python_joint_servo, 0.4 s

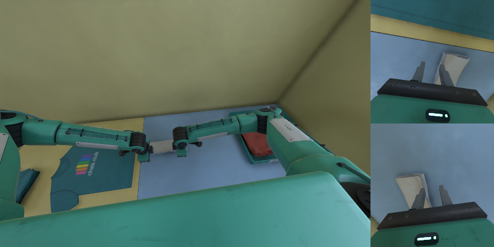R joints 63 24 -99 108 53 -80 4, 447 -30 46, 11 0 -99, -99 5 -11, 37. L joints 81 37 -123 117 56 -61 2, 446 162 45, 11 0 -99, 99 0 11, 38. Torso joints 704. Base. Head -8 52. Camera 130 -9 727, 61 -9 -79, -14 -99 0
right.servo_j([1.099, 0.416, -1.735, 1.894, 0.929, -1.389, 0.064])
right.gripper.move(0.037)
left.servo_j([1.417, 0.648, -2.138, 2.038, 0.984, -1.066, 0.043])
left.gripper.move(0.038)
torso.move(0.704)
base.move(0.000, 0.000, 0.000)
head.move(-0.138, 0.907)

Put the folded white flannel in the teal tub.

right.servo_j([1.081, 0.444, -1.643, 1.905, 1.040, -1.458, 0.252])
right.gripper.move(0.041)
left.servo_j([1.465, 0.690, -2.129, 2.085, 1.117, -1.091, -0.026])
left.gripper.move(0.046)
